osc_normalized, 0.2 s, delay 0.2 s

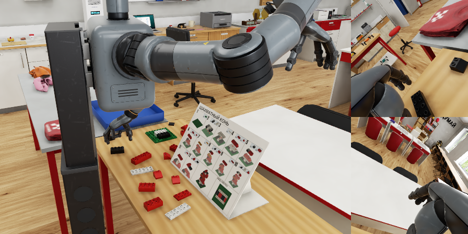R 553 -243 534, 1 0 -100, 100 0 1, 96, tips 17 -13 122, 29 106 123, 6 107 125, -18 107 121. L 59 343 68, 0 -1 -100, 100 -9 0, 87, tips 17 6 123, 28 -98 125, 6 -98 124, -13 -40 66. Base. Camera -75 -977 760, 27 87 -40, 96 -30 0

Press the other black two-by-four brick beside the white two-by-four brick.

[0.000, 0.000, 0.000, 0.000, 0.000, 0.000, -1.00, 0.000, 0.000, 0.000, 0.000, 0.000, 0.000, 0.000, 0.000, 0.000, 0.000, 0.000, 0.000, -0.007, -0.009, -0.006, 0.000, 0.000, 0.000, -0.83, 0.000, 0.000, 0.000, 0.000, 0.000, 0.000, 0.000, 0.000, 0.000, 0.000, 0.000, 0.000, 0.000, 0.000, 0.000]
